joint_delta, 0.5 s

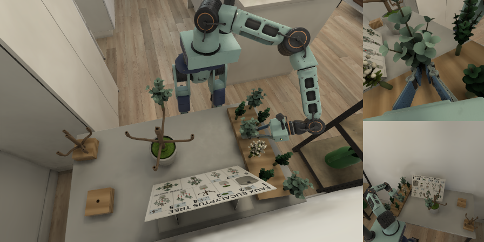R joints -58 93 -48 61 16 87 132, 446 111 61, -28 -81 -51, -95 33 0, 11. Torso joints 410. Base. Camera 756 -263 843, -51 8 -86, 21 98 -3

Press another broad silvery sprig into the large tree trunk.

R495406468600468503451489 B500500500
